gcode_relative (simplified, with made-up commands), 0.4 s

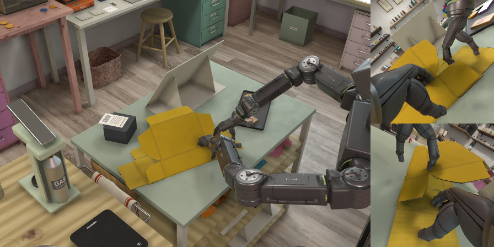R 584 -186 815, -3 14 -99, 91 41 3, 60, tips 13 3 104, 18 75 105, 4 76 105, -10 76 102, -23 78 91. L 612 -59 856, 17 -16 -97, -69 69 -24, 61, tips 13 -3 104, 18 -76 105, 3 -77 105, -10 -76 102, -23 -77 91. Base. Camera 220 1168 2027, 30 -72 -62, -92 -39 1

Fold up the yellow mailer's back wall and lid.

T1 G91 G1 X-0.4 Y0.0 Z0.2 A0.0 B0.0 C0.0 S61.3
T1 M100 (middle) -1.3 -1.0 0.4
T2 G91 G1 X-0.2 Y-0.2 Z-0.5 A0.1 B0.2 C-0.2 S60.3
T2 M100 (middle) 1.0 0.6 -0.5
